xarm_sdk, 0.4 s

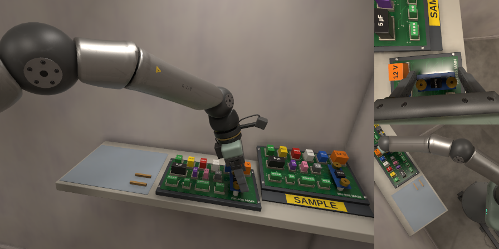R 775 -209 54, 26 -31 -91, -76 -65 0, 84. Base. Camera 323 -486 401, 61 70 -37, 77 -63 6
arm.set_servo_cartesian([774.6, -209.1, 54.2, 179.7, -23.9, -49.0])
arm.set_gripper_position(653)
base.move(0.0, 0.0, 0.0)

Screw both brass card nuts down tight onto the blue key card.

arm.set_servo_cartesian([774.9, -208.9, 65.1, 180.5, -23.9, -49.9])
base.move(0.0, 0.1, 0.0)
